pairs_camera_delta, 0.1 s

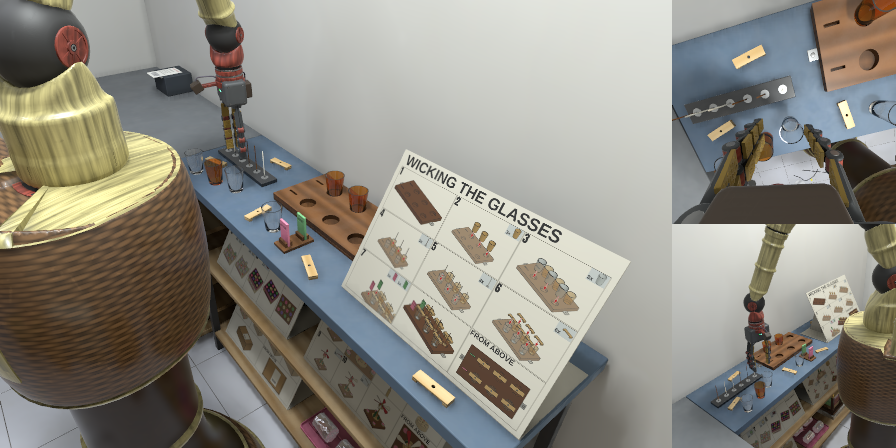R -252 -201 1257, 0 82 57, 43 51 -74, 65. Camera 666, 1 -82 -57

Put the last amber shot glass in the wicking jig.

position x=-46 y=+1 z=+16 rotation rx=-0.1 ry=+1.8 rz=+1.8
